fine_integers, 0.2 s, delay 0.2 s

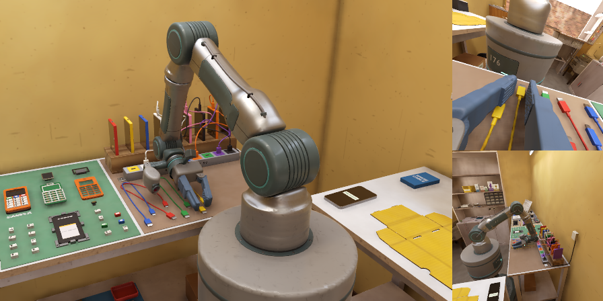R 275 157 21, -89 -33 -32, -36 93 2, 21. Base. Camera -764 212 622, 91 -11 -39, -11 -99 3
27542,15661,2148,3614,-18729,2296,2134,0,0,0

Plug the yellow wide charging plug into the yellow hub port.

27586,15704,1733,3633,-18790,2296,34,-15,7,2
